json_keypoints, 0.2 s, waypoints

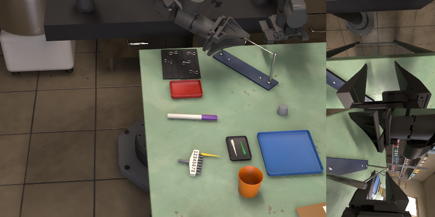R 415 167 113, 47 83 -30, 22 22 95, 29. L 308 299 31, -4 2 -100, -5 100 3, 75. Camera 1648 -173 1043, -72 6 -69, 8 100 1
{"right": {"points": [357.6, 67.9, 149.8, 409.2, 161.6, 90.2, 419.9, 172.5, 136.7]}, "left": {"points": [312.8, 296.6, 151.3, 305.9, 346.9, 32.6, 310.9, 252.1, 30.2]}}

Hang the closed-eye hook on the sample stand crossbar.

{"right": {"points": [357.1, 69.4, 148.5, 409.9, 163.0, 89.9, 420.1, 173.5, 135.5]}}
